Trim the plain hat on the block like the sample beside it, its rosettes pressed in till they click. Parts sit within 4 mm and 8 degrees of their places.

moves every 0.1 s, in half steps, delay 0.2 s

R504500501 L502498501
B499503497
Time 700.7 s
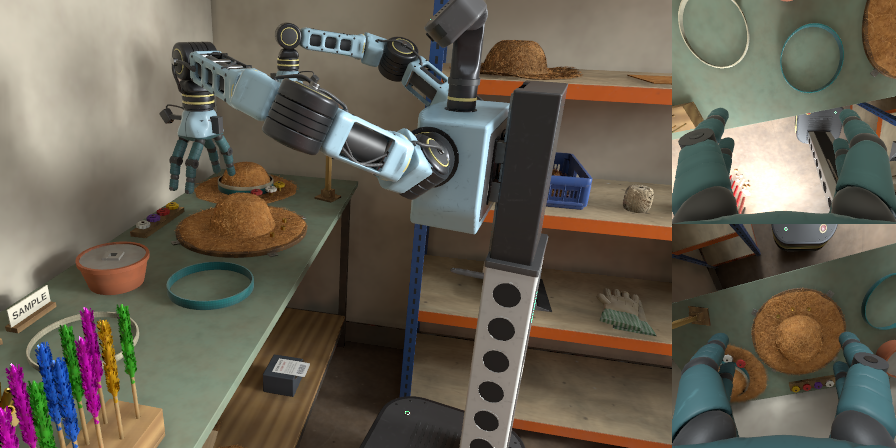C522 R468568624500600500458500409112t519434631i519566631m481566631r481434631e544527632 L437575506500600500542500591112t519566631i519434631m481434631r481566631e489534451

B497512489
B495524478
B493536467
R499496490 B491546458
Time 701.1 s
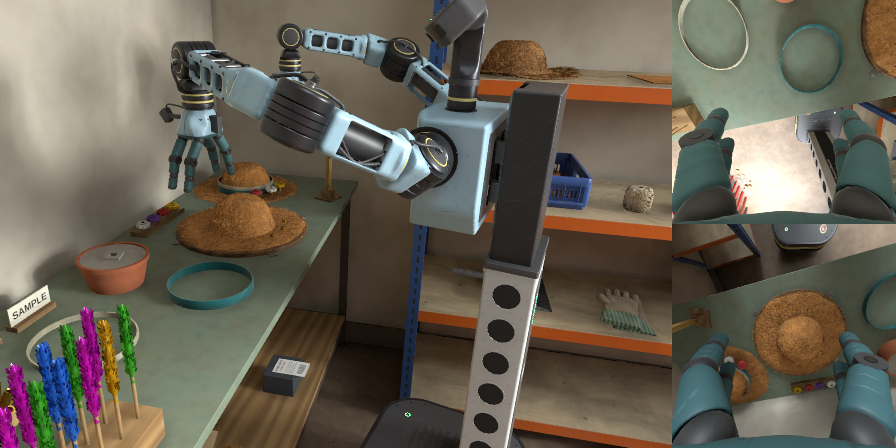C522 R471569624500600500455500411112t519434631i519566631m481566631r481434631e546527629 L435575507500600500545500589112t519566631i519434631m481434631r481566631e485534449

L500502492 B490553452
B489557448
B489558447
B490557448
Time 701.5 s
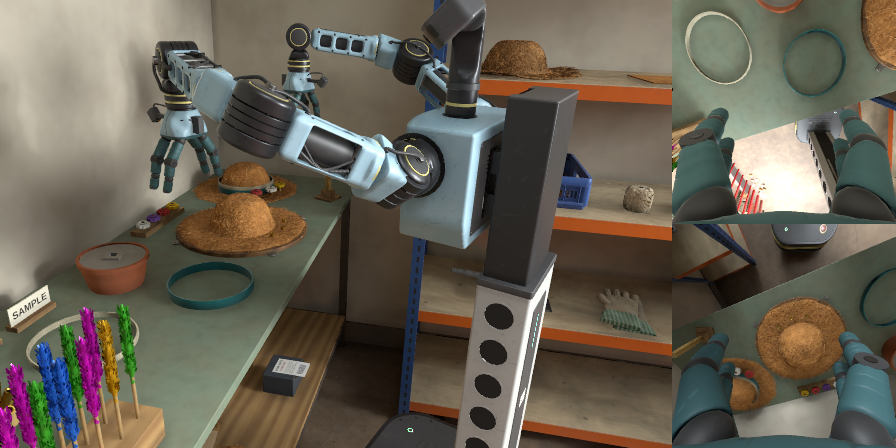C522 R478568616500600500443500418112t519434631i519566631m481566631r481434631e553527611 L426575504500600500557500582112t519566631i519434631m481434631r481566631e468534442

B491553452
B491546458
B493537466
B495526476
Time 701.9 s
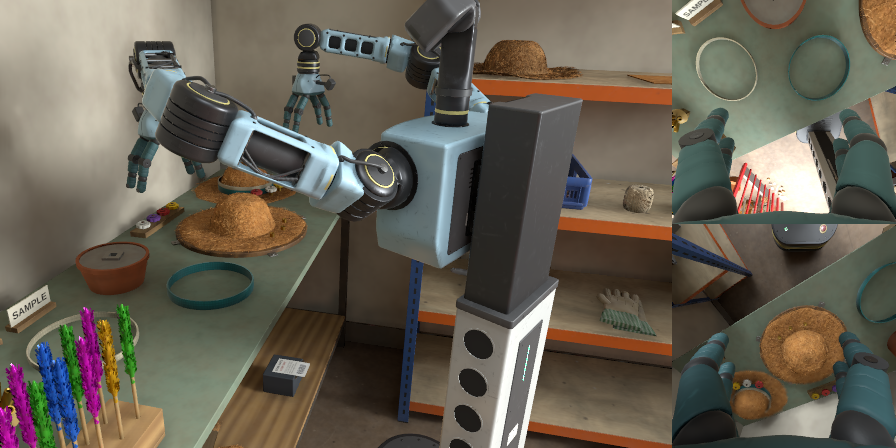C522 R484568607500600500432500427112t519434631i519566631m481566631r481434631e558527592 L417575504501600500568499573112t519566631i519434631m481434631r481566631e450534437

B497514487
B499504494
B499501491
B499502482
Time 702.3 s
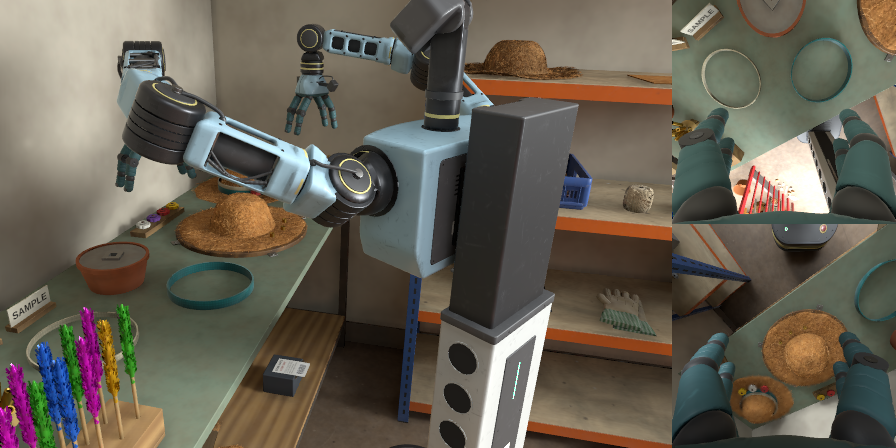C522 R486568605500600500428500430112t519434631i519566631m481566631r481434631e560527586 L414575505501600500572500570112t519566631i519434631m481434631r481566631e443534436

B498505471
B497507462
B496508453
B496509445
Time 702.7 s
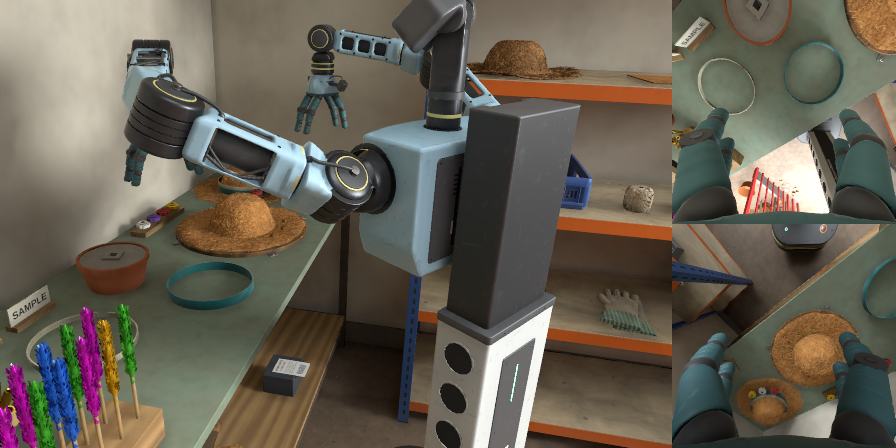C522 R495568608500600500423500436112t519434631i519566631m481566631r481434631e567527583 L416575515500600500577500564112t519566631i519434631m481434631r481566631e439534443

B496510438
B495512432
B495512427
B495513424
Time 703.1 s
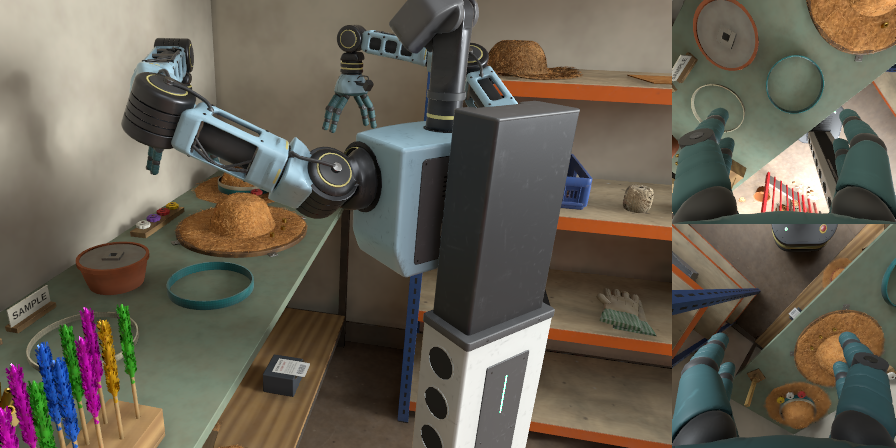C522 R518569613500600500413500451112t519434631i519566631m481566631r481434631e583527576 L422575536500600500587500549112t519566631i519434631m481434631r481566631e433534461

B495513421
B494514419
B494514418
B494514419
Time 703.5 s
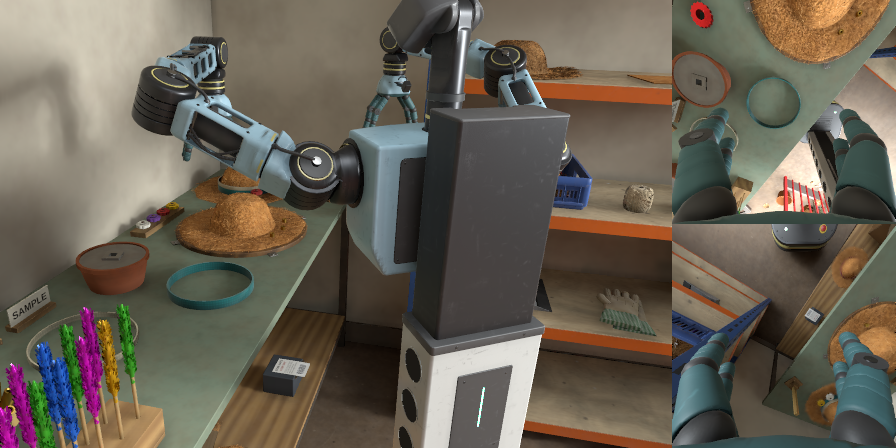C522 R547568614500600500404500473112t519434631i519566631m481566631r481434631e602527562 L436575561500600500596500527112t519566631i519434631m481434631r481566631e429534486

B495513421
B495512425
B496512430
B496511435
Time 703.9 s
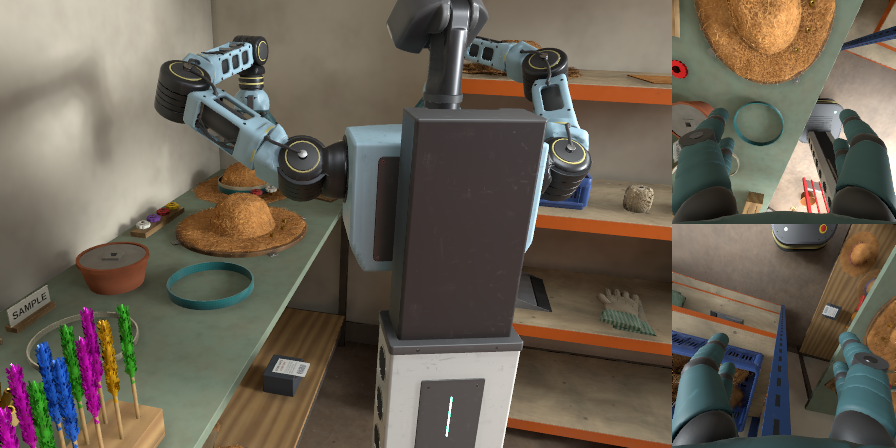C522 R576568607500600500400500496112t519434631i519566631m481566631r481434631e617527544 L456575582500600500600500504112t519566631i519434631m481434631r481566631e431534510

B496510441
B496508449
B497507458
B497505467
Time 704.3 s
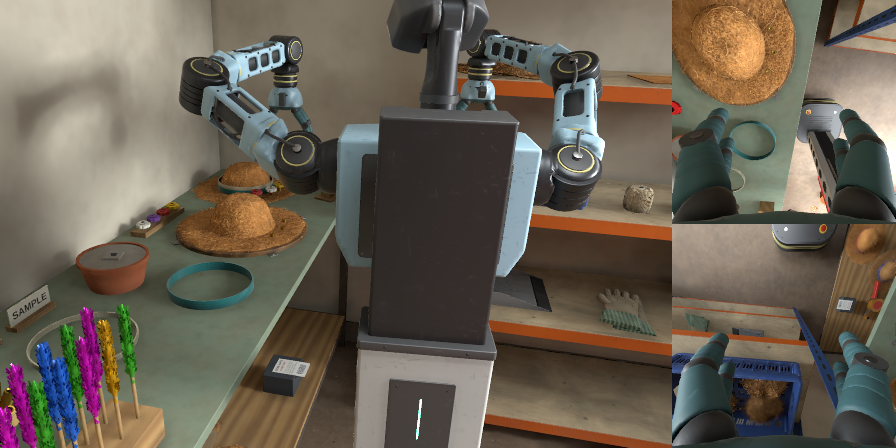C522 R596568598500600500401500514112t519434631i519566631m481566631r481434631e625527528 L473575594500600500599500486112t519566631i519434631m481434631r481566631e436534528

B498504476
B499502485
hold
hold
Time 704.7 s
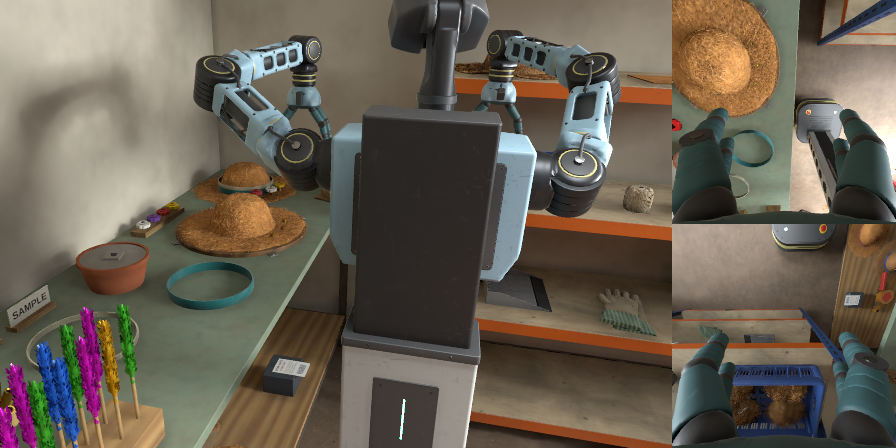C522 R604568593500600500402500522112t519434631i519566631m481566631r481434631e628527521 L482575598500600500598500478112t519566631i519434631m481434631r481566631e439534536

hold
hold
R509510483 L483506493500502500500t500492500i500508500m500508500r500492500
R521524465 L461516487500504500500t500488500i500512500m500512500r500488500
R535546437 L427532480501506502500t500488500i500512500m500512500r500488500
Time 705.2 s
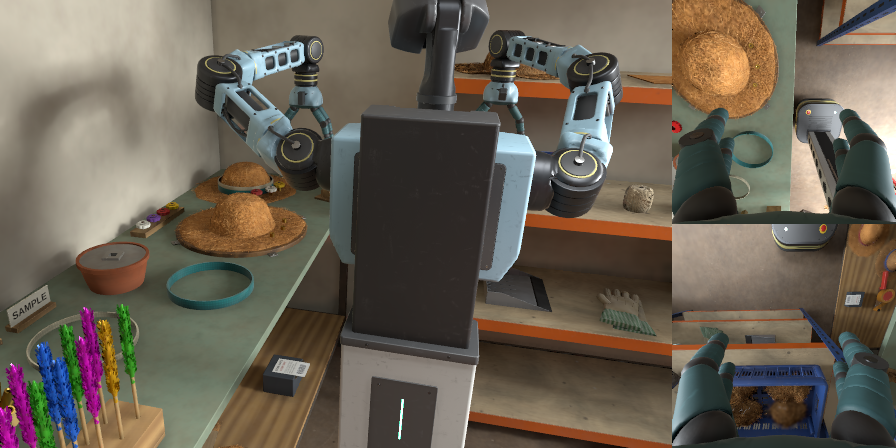C522 R604569593500600500402500522112t519434631i519566631m481566631r481434631e629527520 L482575599500600500598500478112t519566631i519434631m481434631r481566631e439534536

R547562413 L400542472501508502500t500489500i500511500m500511500r500489500
R554572396e602514421 L381552467501510504500t500489500i500511500m500511500r500489500
R556578389e597520414 L373554465501510504500t500489500i500511500m500511500r500489500
R558580386e590530412 L369558467501510504500t500489500i500511500m500511500r500489500
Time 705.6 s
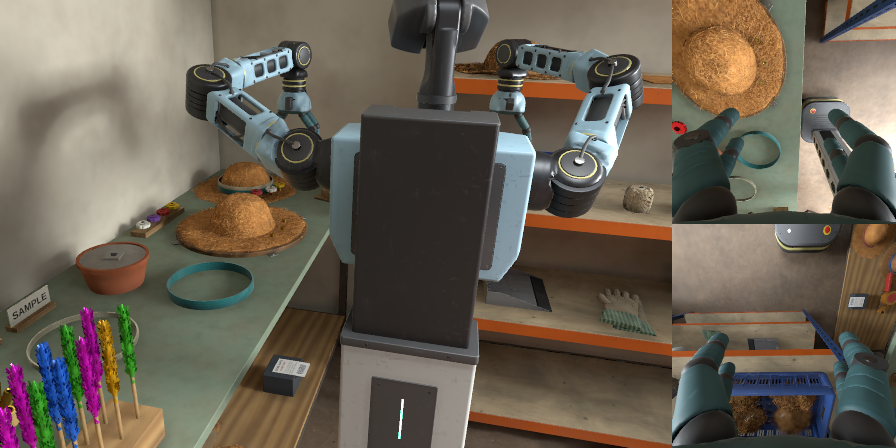C522 R610576583500600500402500522112t519434631i519566631m481566631r481434631e643528511 L470580596500600500597500475088t519551631i519448631m481448631r481552631e431542529

R560582388e583540410 L367558467501512504500t500489500i500511500m500511500r500489500
R560582388e577548408 L367560467501512504500t500489500i500511500m500511500r500489500
R560584388e572562405 L366560465501512504500t500489500i500511500m500511500r500489500
R560584388e567580403 L366558463501510504500t500495500i500511500m500511500r500489500
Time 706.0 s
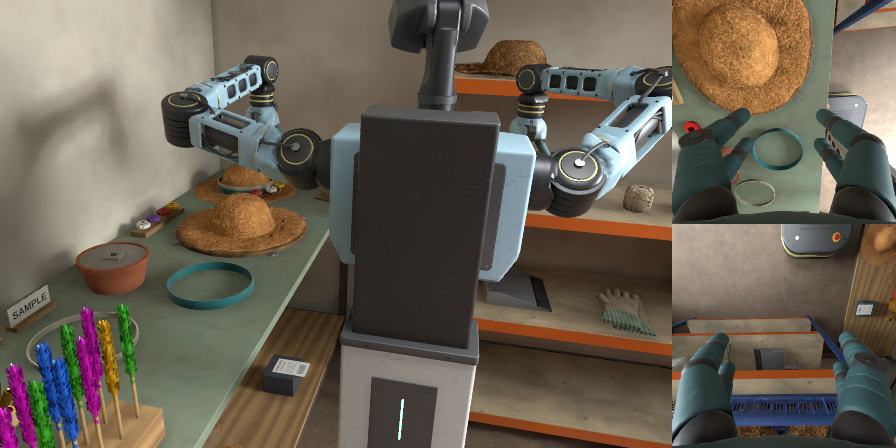C522 R619589566500600501402500522112t519434631i519566631m481566631r481434631e657533496 L448590591499600501595501469062t519538631i519460631m481460631r481540631e423555520

R560584388e559592397 L366558463499510504500t500495500i500505500m500505500r500495500e485560450
R560584388e549602391 L366558465500510506500t500499499i500501499m500501499r500499499e487546452
R560582388 L366558465500510506500t500493498i500507498m500507498r500493498e492530459
R560582388 L364558466502512506500t500499500i500502500m500502500r500498500
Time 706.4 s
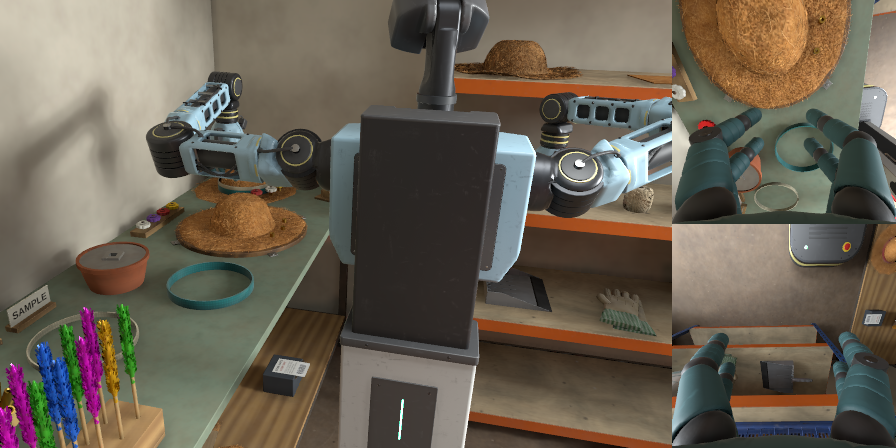C522 R629603548500600501402500522112t519434631i519566631m481566631r481434631e668547479 L427599586499600502593502463044t519530631i519470632m481470632r481530632e420566511

R560582388 L364558464502512506500t500495500i500509499m500509499r500491499
R560584388 L364558464501512504500t500502501i500499501m500499501r500501501
R561582390e467586364 L364558466501510504500
R556578395e455570372 L364558466502510506500
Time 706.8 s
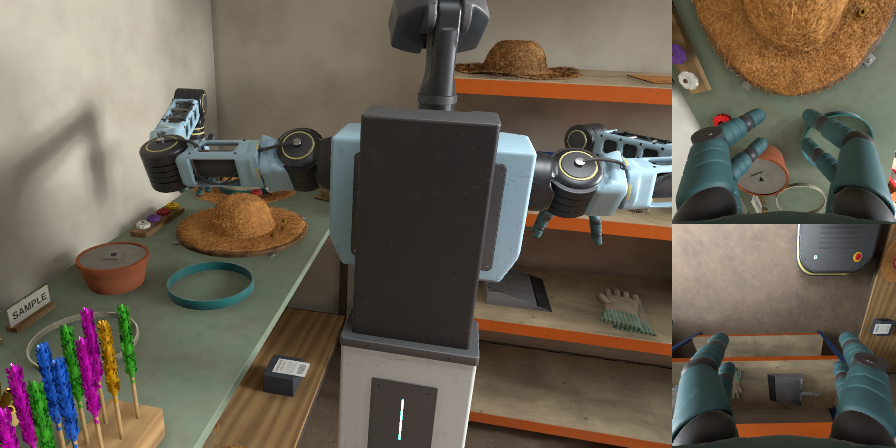C522 R638616530499600501402499522112t519434631i519566631m481566631r481434631e669564457 L406609581497600502590504457035t519526631i519475631m481475631r481525631e419570505

R551570405e449552382 L367556467502510506500i500498500m500498500r500502500
R542554425e454536411 L374552469502510506500
R531538445 L387546472502510506500
R519522467 L410536477502508506500
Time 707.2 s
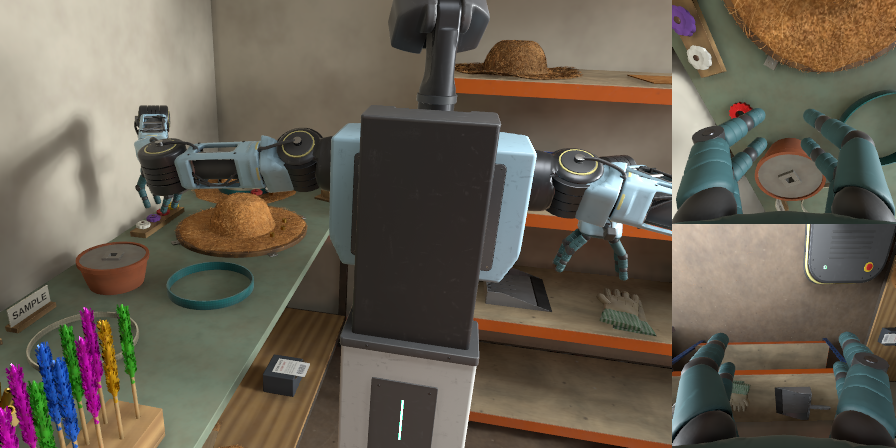C522 R646628515499600501402499522112t519434631i519566631m481566631r481434631e662575438 L384618576496600503588505452040t519528631i519472631m481472631r481528631e419570506

L435524484
L462512493
R503502497
hold
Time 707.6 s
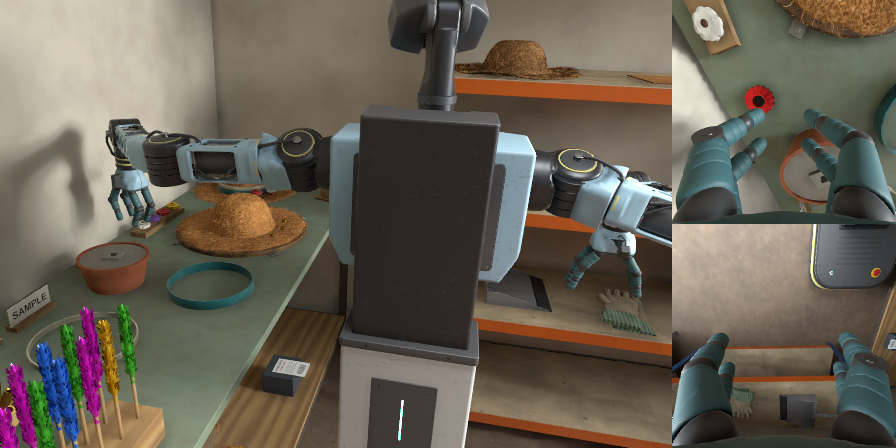C522 R649632509500600500402500522112t519434631i519566631m481566631r481434631e659576434 L370625573495600504586506449040t519528631i519472631m481472631r481528631e420567510

hold
L499498498
hold
hold
R501500498
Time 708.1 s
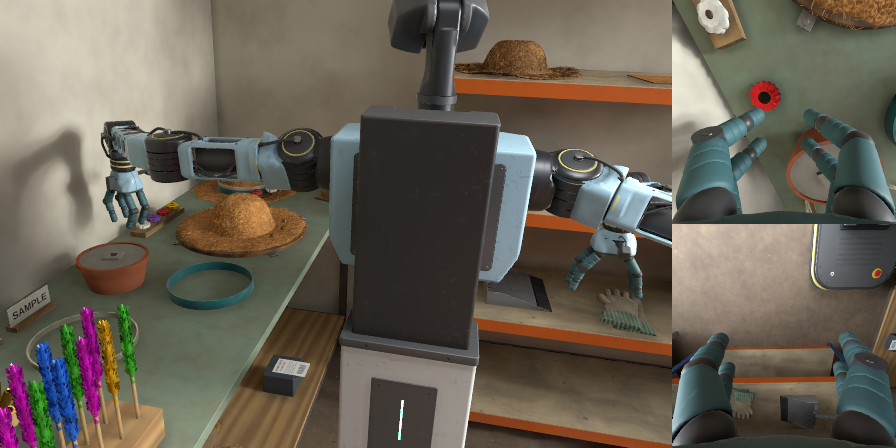C522 R649632509500600500402500522112t519434631i519566631m481566631r481434631e659576434 L368625572494600504585507449040t519528631i519472631m481472631r481528631e420567511

L501496498
hold
R501500498
hold
L501498498
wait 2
B502500500
B509502500
B520503500
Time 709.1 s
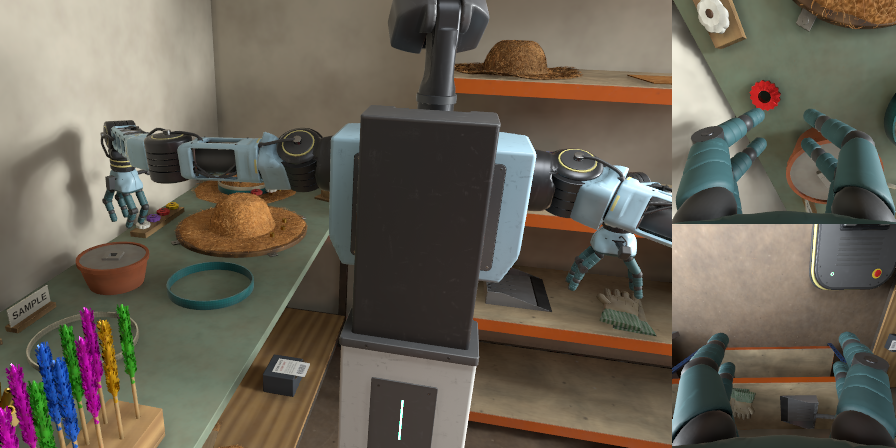C522 R649632509500600500402500522112t519434631i519566631m481566631r481434631e659576434 L368625572494600504585507449040t519528631i519472631m481472631r481528631e420567511

B530505500
B539507500
B547508500
B554509501
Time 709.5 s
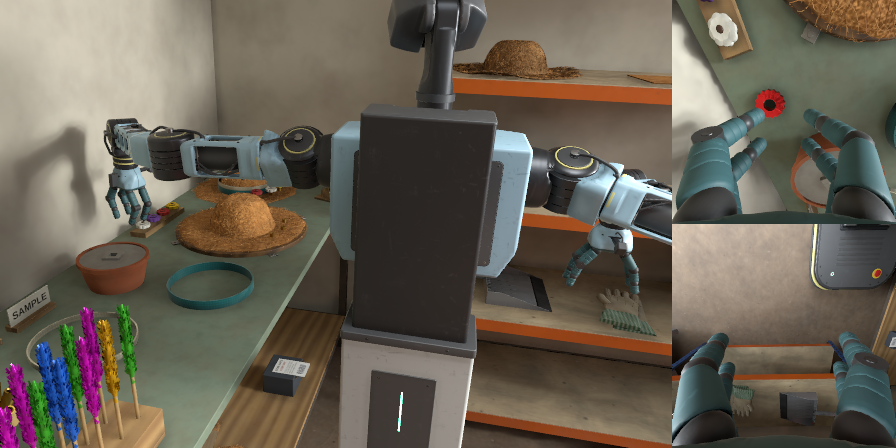C522 R650632518500600500402500522112t519434631i519566631m481566631r481434631e660576446 L369624581494600504585507449040t519528631i519472631m481472631r481528631e420567523

B559510501
B562510500
B563510500
B563511501
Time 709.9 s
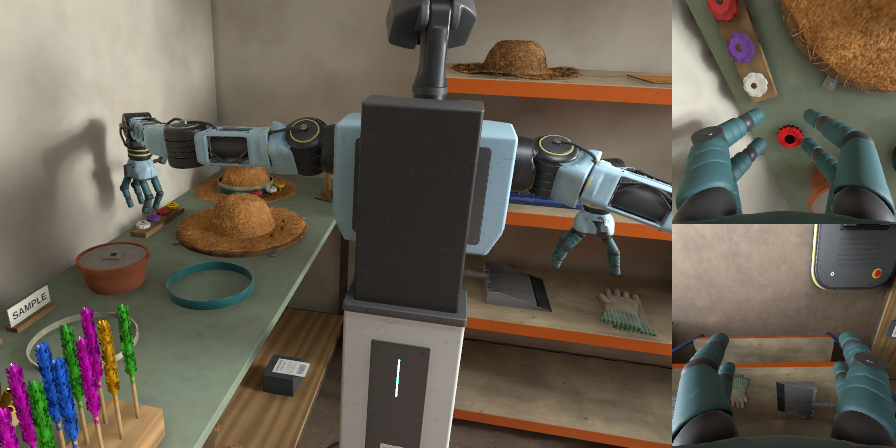C522 R651632543500600500402500522112t519434631i519566631m481566631r481434631e661576471 L370625605494600504586507449040t519528631i519472631m481472631r481528631e422567547

B561511501
B557509500
B552508500
B545508500
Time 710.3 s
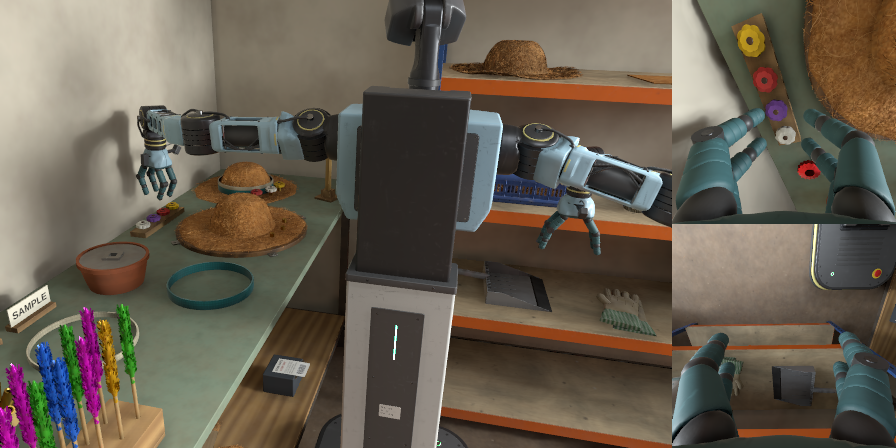C522 R652632571500600500402500522112t519434631i519566631m481566631r481434631e663576497 L371625633494600504586507449040t519528631i519472631m481472631r481528631e423567574

R503500495 L503496495 B537506500
B527504500
B517503501
hold
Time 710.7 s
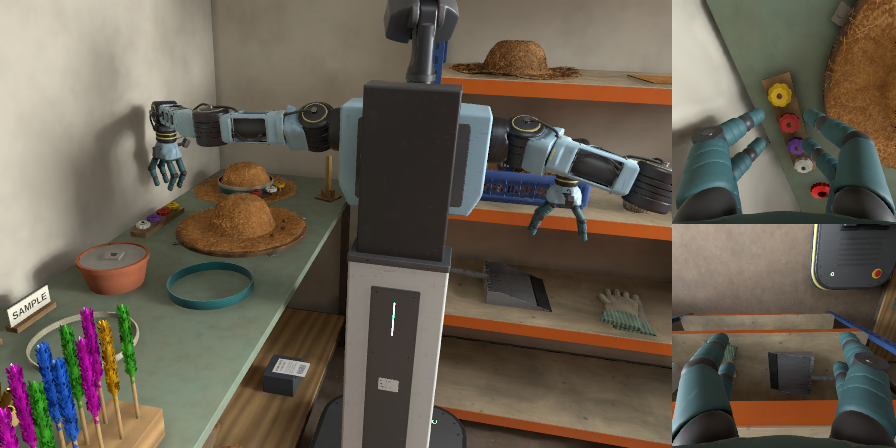C522 R654632589500600500402500522112t519434631i519566631m481566631r481434631e663576514 L372625651494600504586507449040t519528631i519472631m481472631r481528631e424567590

hold
hold
hold
hold
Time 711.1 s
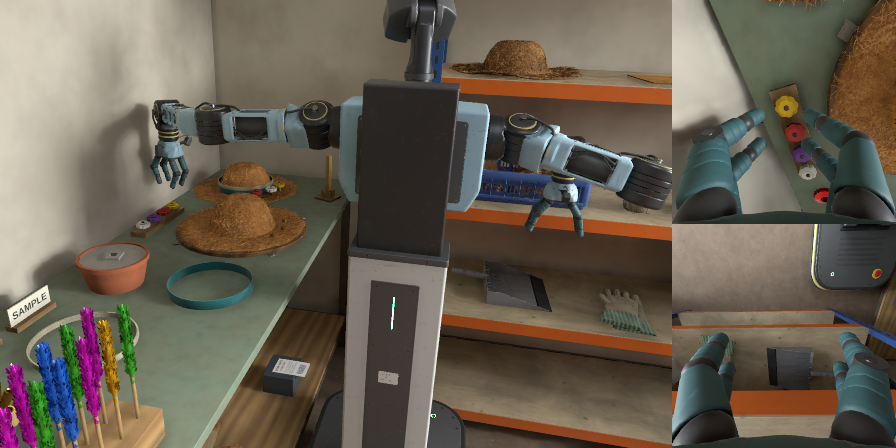C522 R654632591500600500402500522112t519434631i519566631m481566631r481434631e663576516 L372625653494600504586507449040t519528631i519472631m481472631r481528631e424567592

hold
hold
hold
L501518498
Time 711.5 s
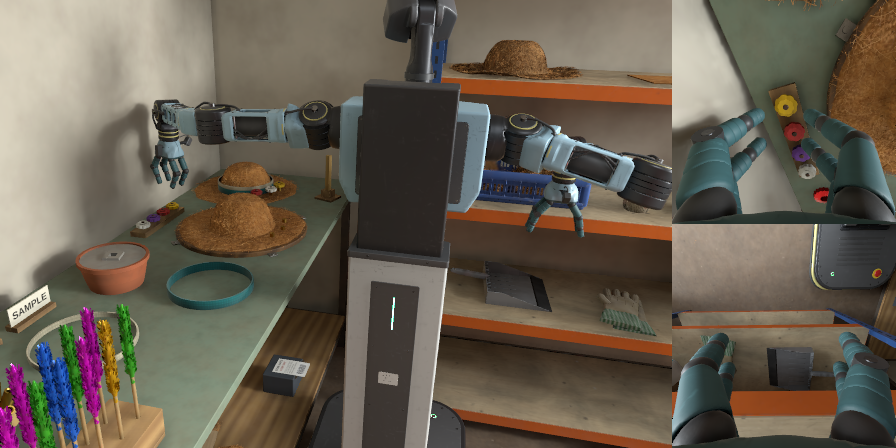C522 R654632592500600500402500522112t519434631i519566631m481566631r481434631e664576516 L373625654494600504586507449040t519528631i519472631m481472631r481528631e424567592

L500540500
L500568500
L498586501500502500500
L498582499
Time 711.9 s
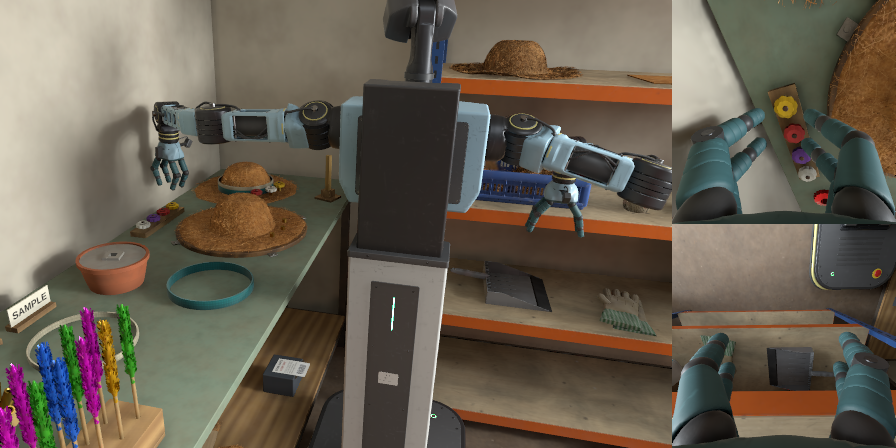C522 R654632592500600500402500522112t519434631i519566631m481566631r481434631e664576516 L373629654494600504586507449040t519528631i519472631m481472631r481528631e424567593

L498568499t500499500i500501500m500501500r500499500
L498550499t500496499i500506499m500506499r500494499
L499538498t500499500i500501500m500501500r500499500e509504524
L499524498t500496499i500505499m500505499r500495499e507506515
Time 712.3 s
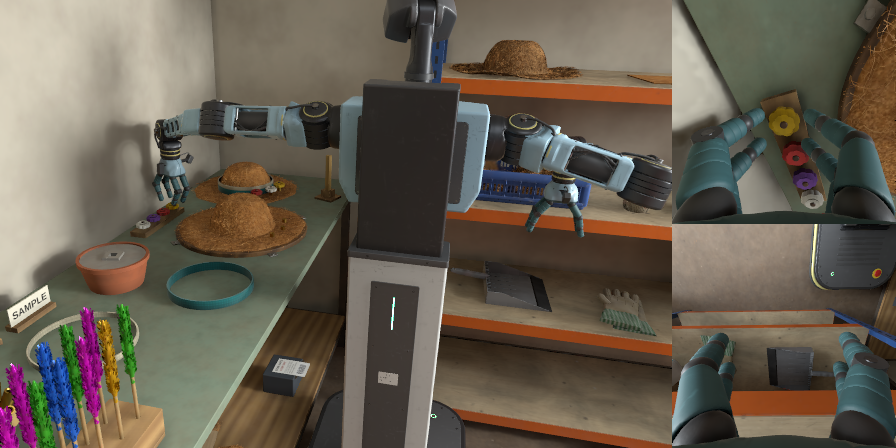C522 R654632592500600500402500522112t519434631i519566631m481566631r481434631e664576516 L372642654494600503585507448039t519528631i519472631m481472631r481528631e426565599

Lt500501500i500499500m500499500r500501500e502504506
hold
Lt500496501i500504501m500504501r500496501
Lt500496501
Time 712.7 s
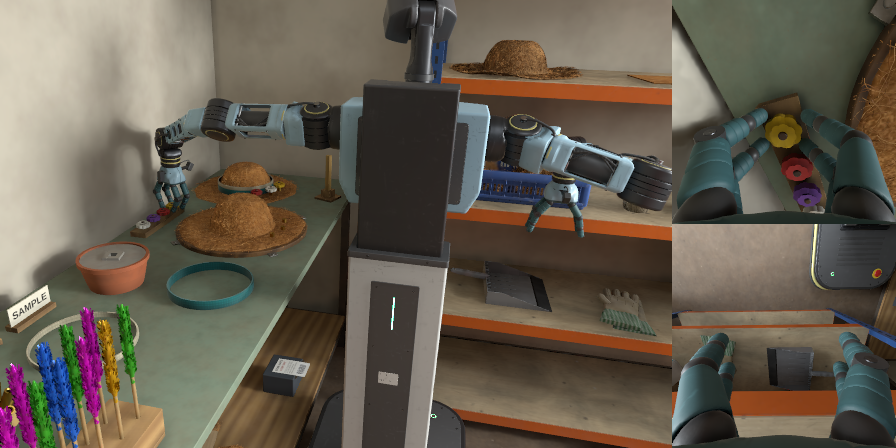C522 R654632592500600500402500522112t519434631i519566631m481566631r481434631e664576516 L372645654494600503585507448034t519525630i519475631m481475631r481525630e427566601

hold
Lt500497500i500503500m500503500r500495500
Lt500496499i500505499m500505499r500495499
Lt500496498i500506498m500506498r500494498
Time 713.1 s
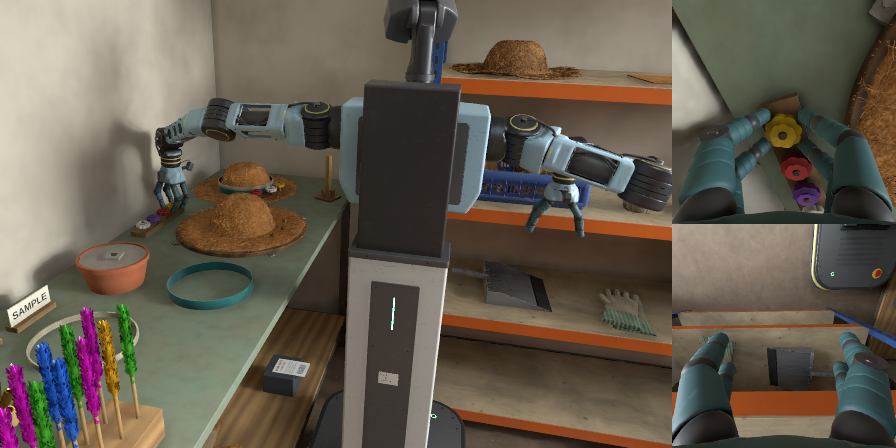C522 R654632592500600500402500522112t519434631i519566631m481566631r481434631e664576516 L372645654494600503585507448027t519522631i519479631m481479631r481524631e427566601

L500500500t500496499i500506498m500506498r500495499
L500492500
L500480500t500496499i500503499
L499464498m500503499
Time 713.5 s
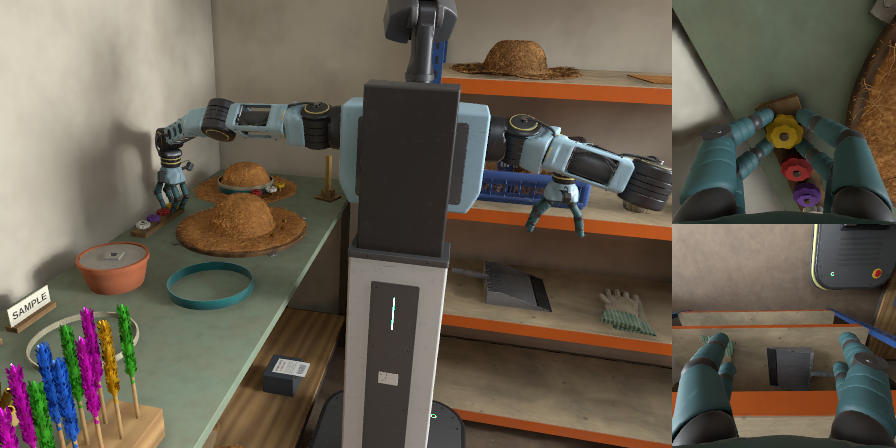C522 R654632592500600500402500522112t519434631i519566631m481566631r481434631e664576516 L372645654494600503585507448022t519520631i519482630m481482631r481520630e426566600

L501454498
L501456498
L501464498e495498485
Li500503499e498496492
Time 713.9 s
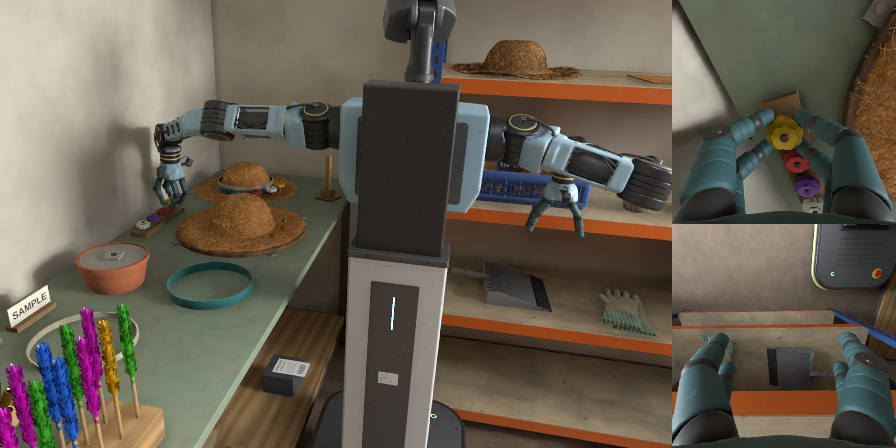C522 R654632592500600500402500522112t519434631i519566631m481566631r481434631e664576516 L372640654494600504585507448019t519518630i519482630m481482630r481520631e425566597

L501488498
Lm500503500
hold
Lr500497499
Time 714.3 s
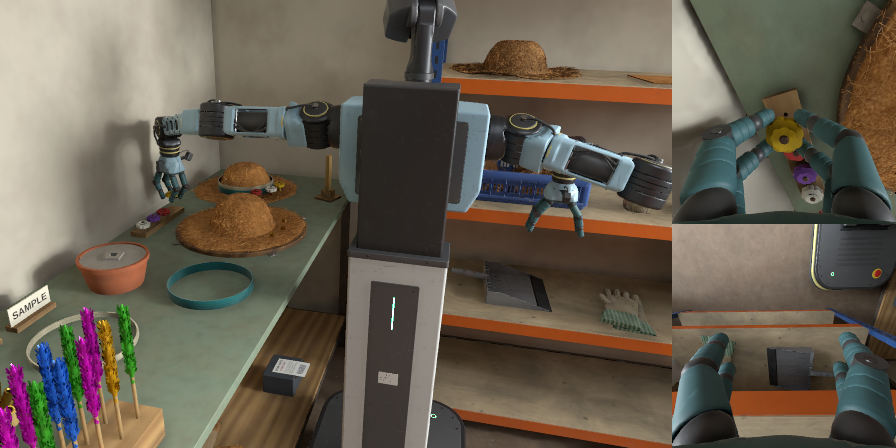C522 R654632592500600500402500522112t519434631i519566631m481566631r481434631e664576516 L372637654494600504585507448019t519518630i519483630m481483630r481519630e425565596

Lt500499500
L502488499500502500500
L506470498500506500500i500502500
L515442495502514499500
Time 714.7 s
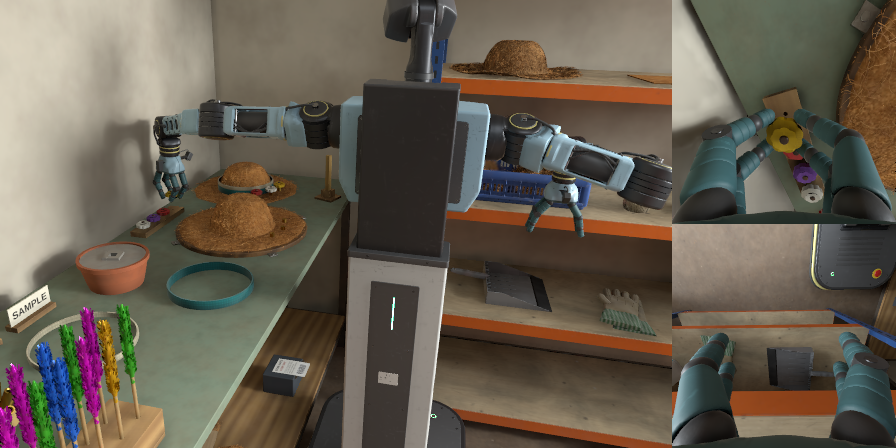C522 R654632592500600500402500522112t519434631i519566631m481566631r481434631e664576516 L372637654494600504585507448019t519518630i519483630m481483631r481519630e425565595

L531412493504522499500
L556402485504530499500
L584416474502534499500
L611440466502534499500
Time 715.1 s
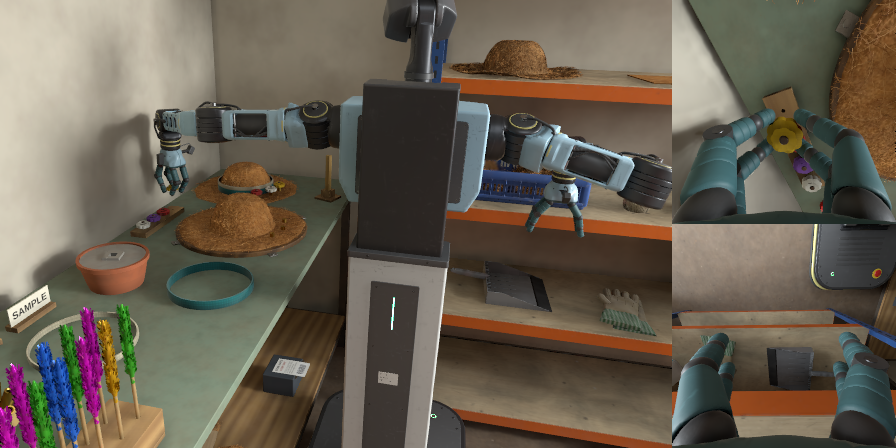C522 R654632592500600500402500522112t519434631i519566631m481566631r481434631e664576516 L375628654495600505581507441018t519517630i519483630m481483631r481518630e423568588

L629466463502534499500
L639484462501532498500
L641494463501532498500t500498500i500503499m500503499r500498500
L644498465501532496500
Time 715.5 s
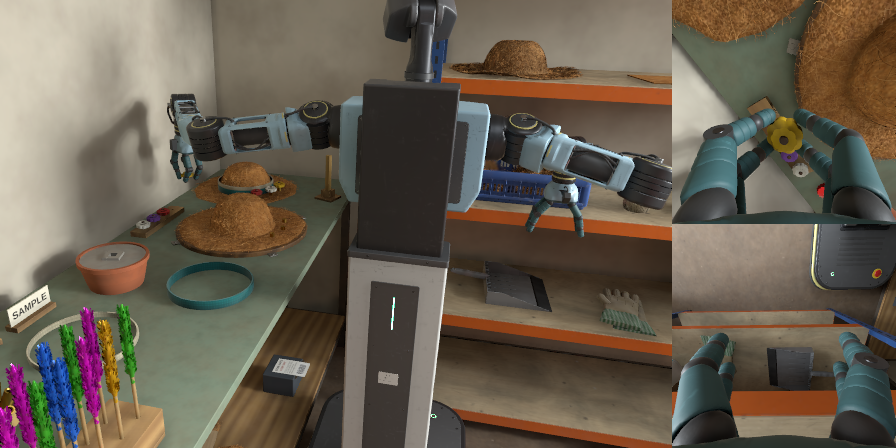C522 R654632592500600500402500522112t519434631i519566631m481566631r481434631e664576516 L392618649496600508568509427017t519517630i519484630m481484630r481517630e423575573

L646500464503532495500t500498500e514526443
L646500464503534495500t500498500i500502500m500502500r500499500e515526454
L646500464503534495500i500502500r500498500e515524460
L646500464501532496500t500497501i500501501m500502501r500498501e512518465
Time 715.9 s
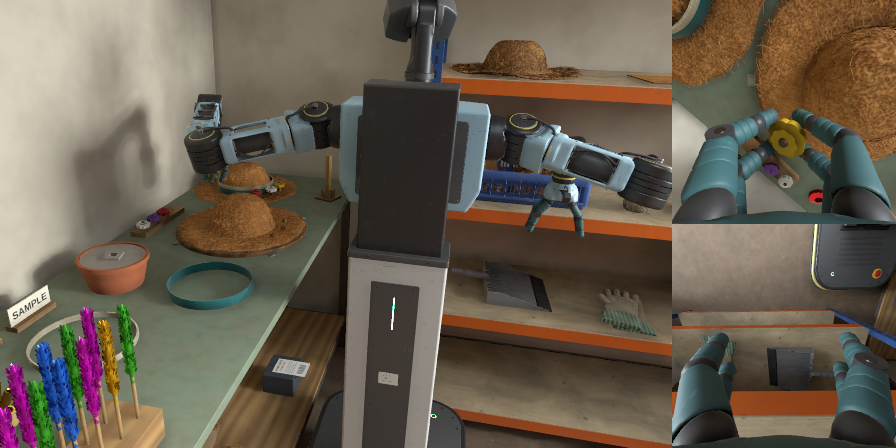C522 R654632592500600500402500522112t519434631i519566631m481566631r481434631e664576516 L415618644498599510554509417013t519515630i519486630m481486630r481516630e425579563

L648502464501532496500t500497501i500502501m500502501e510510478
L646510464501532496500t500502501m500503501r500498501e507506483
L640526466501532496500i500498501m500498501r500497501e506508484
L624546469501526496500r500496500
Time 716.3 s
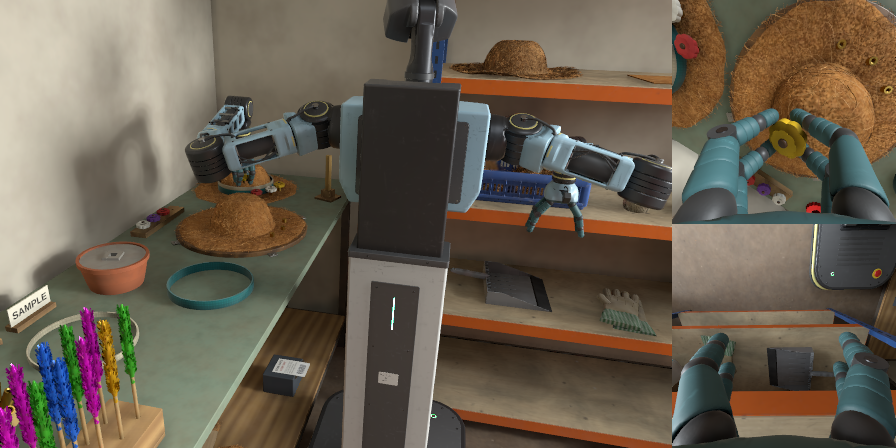C522 R654632592500600500402500522112t519434631i519566631m481566631r481434631e664576516 L438618638500599511539510409010t519513631i519487631m481487631r481514631e427581558

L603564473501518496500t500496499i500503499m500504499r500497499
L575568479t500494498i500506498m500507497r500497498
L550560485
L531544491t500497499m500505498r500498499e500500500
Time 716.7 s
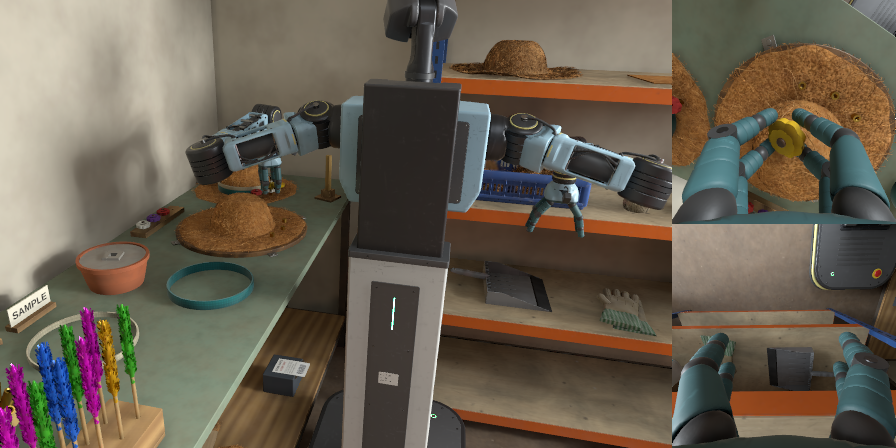C522 R654632592500600500402500522112t519434631i519566631m481566631r481434631e664576516 L457625634502599512527511404011t519514631i519487631m481487631r481512631e427581557

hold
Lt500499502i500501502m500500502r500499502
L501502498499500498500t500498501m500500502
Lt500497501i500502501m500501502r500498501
